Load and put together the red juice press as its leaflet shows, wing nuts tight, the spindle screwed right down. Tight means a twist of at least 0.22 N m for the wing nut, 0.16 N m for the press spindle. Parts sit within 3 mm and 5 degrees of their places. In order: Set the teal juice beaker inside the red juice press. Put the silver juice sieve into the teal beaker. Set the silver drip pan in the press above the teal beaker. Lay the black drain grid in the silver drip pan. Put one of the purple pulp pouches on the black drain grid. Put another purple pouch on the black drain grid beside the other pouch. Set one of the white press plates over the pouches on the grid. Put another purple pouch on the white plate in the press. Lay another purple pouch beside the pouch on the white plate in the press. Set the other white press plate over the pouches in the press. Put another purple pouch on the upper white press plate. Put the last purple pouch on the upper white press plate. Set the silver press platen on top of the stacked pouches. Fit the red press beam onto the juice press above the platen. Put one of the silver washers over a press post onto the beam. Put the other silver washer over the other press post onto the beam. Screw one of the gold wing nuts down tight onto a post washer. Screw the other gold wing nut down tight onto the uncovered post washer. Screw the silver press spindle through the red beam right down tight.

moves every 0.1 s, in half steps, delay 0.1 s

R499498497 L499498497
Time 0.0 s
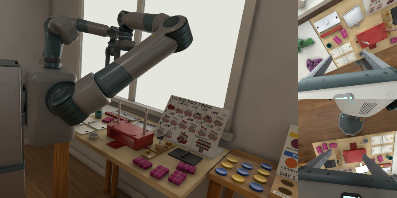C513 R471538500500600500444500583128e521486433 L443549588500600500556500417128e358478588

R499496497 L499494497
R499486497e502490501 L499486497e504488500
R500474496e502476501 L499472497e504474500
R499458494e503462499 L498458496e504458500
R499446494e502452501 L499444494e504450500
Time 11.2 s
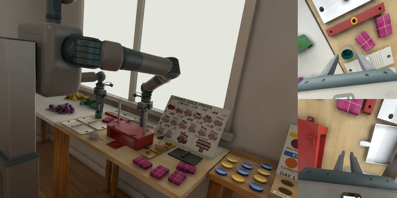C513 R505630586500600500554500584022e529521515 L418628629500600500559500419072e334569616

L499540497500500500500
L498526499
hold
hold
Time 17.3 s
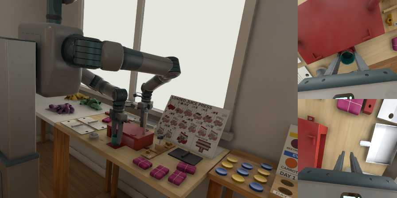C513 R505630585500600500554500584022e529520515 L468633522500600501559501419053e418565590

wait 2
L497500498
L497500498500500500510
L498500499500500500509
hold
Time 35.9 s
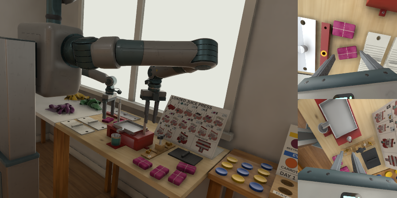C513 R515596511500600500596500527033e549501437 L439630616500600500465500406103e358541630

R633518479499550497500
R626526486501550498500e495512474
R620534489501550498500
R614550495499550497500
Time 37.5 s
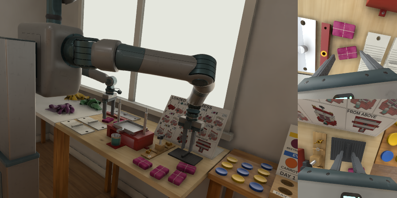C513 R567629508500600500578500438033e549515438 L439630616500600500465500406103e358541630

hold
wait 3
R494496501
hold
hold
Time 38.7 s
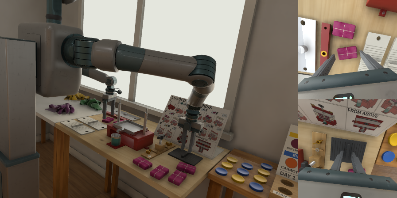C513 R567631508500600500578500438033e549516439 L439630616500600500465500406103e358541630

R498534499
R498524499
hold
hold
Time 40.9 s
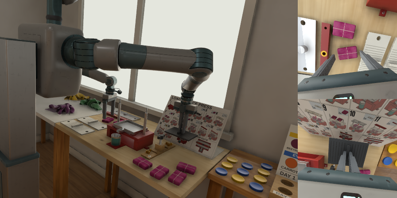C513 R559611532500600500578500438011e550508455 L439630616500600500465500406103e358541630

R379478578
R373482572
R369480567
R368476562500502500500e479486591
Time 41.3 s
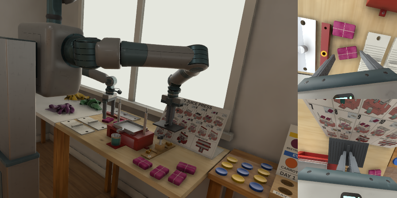C513 R541608545500600500578500438011e549505468 L439630616500600500465500406103e358541630

R367472554e477480587
R366468546e474478583
R362468530e474482576
R360472510e475484567
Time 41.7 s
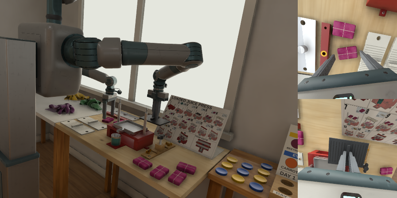C513 R519604555501600500578499437011e545501482 L439631616500600500465500406103e358541630

R364480480e481488549
R373492450e487494532
R394514427e495508516
R416534420e502522504
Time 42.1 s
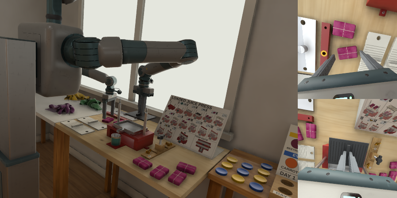C513 R497600555501600500578499437011e542499491 L439630616500600500465500406103e358541630

R446548439e501536506
R471552463e500542507
R489540484e502528504
hold
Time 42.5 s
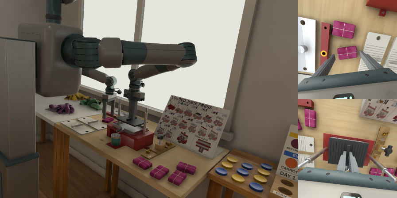C513 R486608544500600500578500437011e542505493 L439631616500600500465500406103e358541630

hold
hold
hold
hold
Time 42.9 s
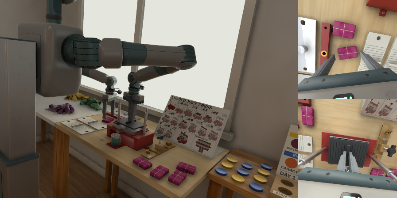C513 R486610544500600500578500437011e542505493 L439630616500600500465500406103e358541630

hold
R501498498
hold
hold
R499498497
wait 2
R498504496
R498512496502500501500
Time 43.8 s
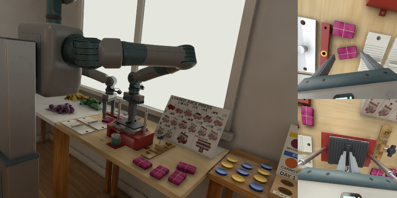C513 R486610544500600500578500437011e542505493 L439630616500600500465500406103e358541630

R498516496
R498518496
hold
hold
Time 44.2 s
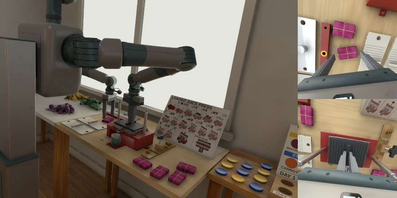C513 R486613544500600500578500437011e542507492 L439630616500600500465500406103e358541630

R498500499
hold
hold
R499504497 L499512497
R499510497 L499528497
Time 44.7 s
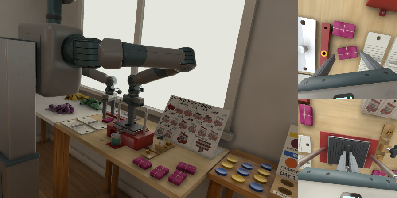C513 R486614543500600500578500437011e542508492 L439630616500600500465500406103e358541630

R499514497 L499540497
R498514499 L499540497
R498510499 L499528497
L499514497500500500500
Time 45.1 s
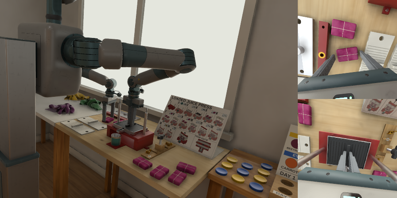C513 R486616543500600500578500437011e542510493 L439636616500600500465500406103e359544629

hold
R499500497500500500515 L499500497500500500479
hold
hold
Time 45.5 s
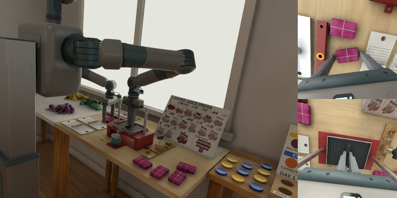C513 R486617543500600500578500437023e542510493 L439638616500600500465500406088e359545629

R498498499
hold
hold
R499478497 L498480499
R500460496 L499462497
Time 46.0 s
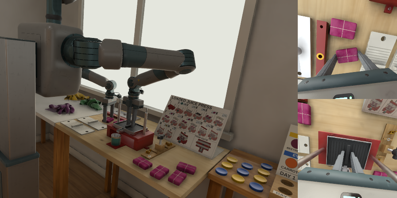C513 R486617543500600500578500437026e542510493 L439638616500600500465500406084e359545629

R503452483e507462481 L507450493500502500500
R506454464500496500500 L519446481
R521452433 L543442465500506500500
R537452406500494500500 L565434448500510500500
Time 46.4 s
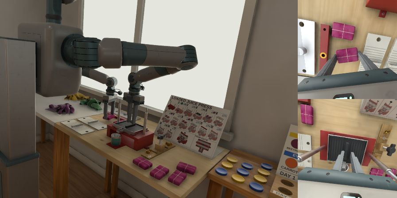C513 R487610540500600500578500438026e543505490 L441631614500600500464500407084e359542629

R558458388500494500500e534472361 L582426436500512500500
R575470382500494500540e530478342 L591422429500514500500
R590486389500494500540e524506324 L595426427502518501500
R602500396500494500540e513524320 L597430424500520500500
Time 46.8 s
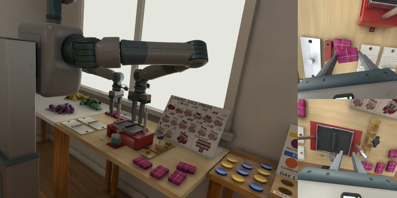C513 R496603523500600501580501440053e548500469 L454619604500600500458500409084e372538629

R610512406498494499536e503530328 L594436417500520500500
R615522414498494499500e492540338 L589442409500518500500
R617528417498492499500e483542353 L584448402500518500500
R619532421498492499500 L577452395500516500500
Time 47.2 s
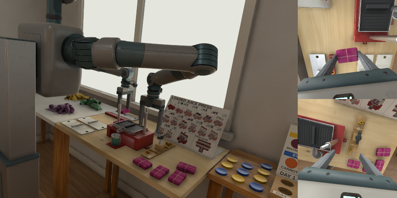C513 R515606508499600501582501443102e549505440 L470609591500600500448500415084e390534624

R622532425499492497500 L568456387498514499500e599480451
R622532425499492497500 L555458381499512497500e594482448
R619528421499490497500 L530468375499510497500e580488451
R615526416501490498500 L506484372500510500500
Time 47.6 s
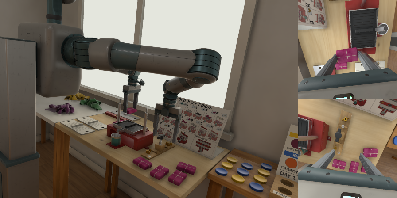C513 R535611495499600500585501447102e545510419 L481602572500600500441500419084e406530616

R612530414501490498500 L479510381500510500500
R605540414501490498500 L462532401
R594556424498490499500 L463550435
R577566440499490497500 L474554465498502499500
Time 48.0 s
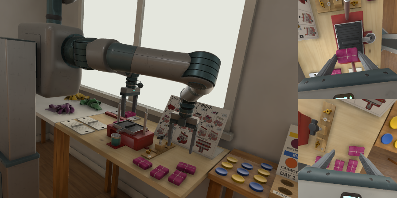C513 R556619480499600501588501453102e539513405 L478605552500600501437500422084e415534609

R550570461 L487540487
R524564480499496497500
R507542493
hold
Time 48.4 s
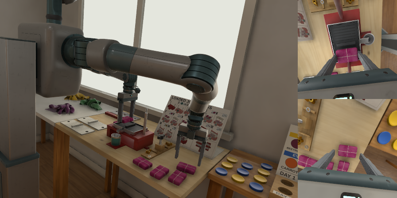C513 R562629475499600500590501456102e540515405 L477611551500600500437500422084e415537608

R497506498
hold
hold
hold
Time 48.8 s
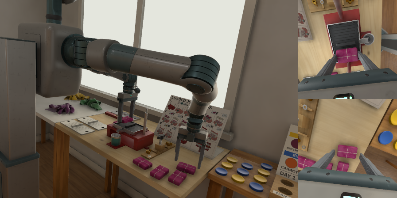C513 R562631474500600500590500456102e540516407 L477611550500600500437500423084e415537608

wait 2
R494496501
L497496501
hold
R497496501
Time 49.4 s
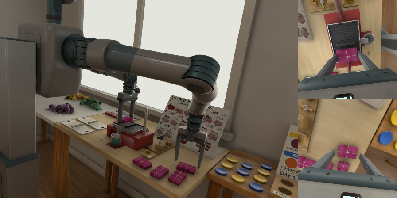C513 R562631475500600500590500456102e540516407 L477611551500600500437500423084e415537609

hold
L496498500
hold
R497504501 L496504500
R499518502500498500500 L494516501
R500532500 L494526501
R500540500 L497530501
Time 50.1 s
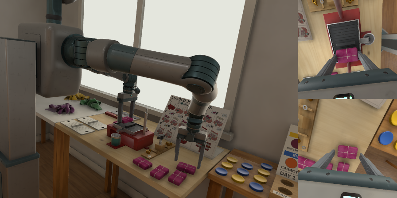C513 R562631475500600500590500456102e541516407 L477612551500600500437500423084e414538609

R498536499 L497524501
hold
L497504498
R497500501
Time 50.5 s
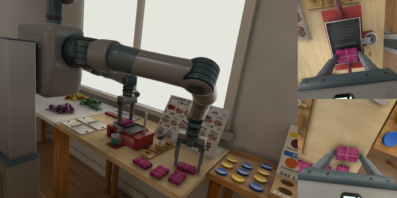C513 R562638475499600500590501457102e542518410 L477616551500600500437500423084e414541608

R497498501500500500480 L497498498500500500509
hold
L497498501
hold
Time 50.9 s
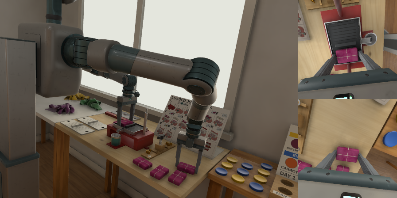C513 R562638475499600500590501457085e542518411 L477616551500600500437500423093e414541608

hold
R498498499500500500496
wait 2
R497478501 L498478499
R496454502500498500500 L496460500500498500500
R491420511500488500500 L488450504500492500500
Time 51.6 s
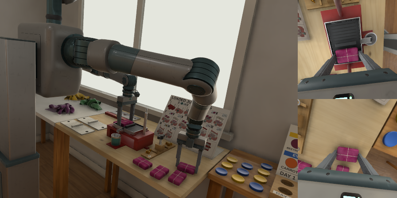C513 R563638475499600500590501457084e542518411 L477616551500600500437500422093e414541608

R482398524498474499500 L472454511500482500500
R470394548498464499500 L444460529500460500500e460480534
R457402572500456500500 L416464544500440500460
R446418594500454500500 L393476563500424500460
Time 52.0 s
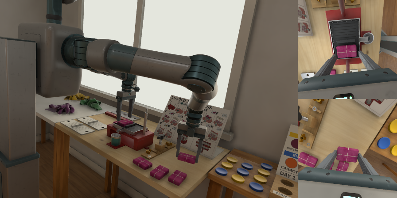C513 R561624478500600500594500467084e540515407 L473608552500600500445500417093e411537611

R441434607500454500500 L381490570500414500460
R437450614500454500500 L378506575499408502479
R437462616500454500500 L379518578499406502500
R436474618500454500500 L385530584499406502500
